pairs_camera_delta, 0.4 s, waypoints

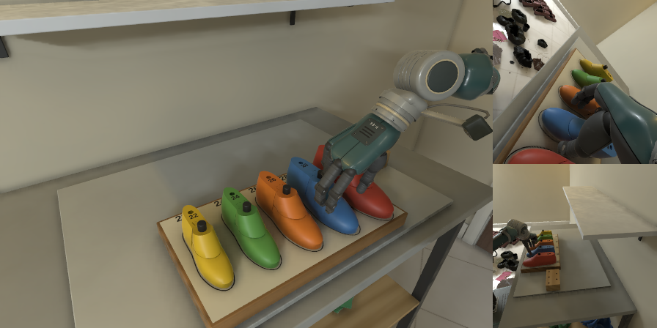R 170 53 518, -8 75 65, -86 29 -43, 68, tips 15 5 125, 24 88 126, 6 88 125, -10 40 66, -21 39 60. Base. Camera 1226, -1 -84 -54

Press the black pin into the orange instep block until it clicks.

position x=-2 y=+22 z=+14 rotation rx=+0.3 ry=-0.2 rz=-0.6 thumb thumb_x=+0 thumb_y=+0 thumb_z=+0 index index_x=+0 index_y=+0 index_z=+0 middle middle_x=+0 middle_y=+0 middle_z=+0 ring ring_x=+0 ring_y=+0 ring_z=+0 little little_x=+0 little_y=+0 little_z=+0 | base forward=+0 left=+0 turn_left=+0.0
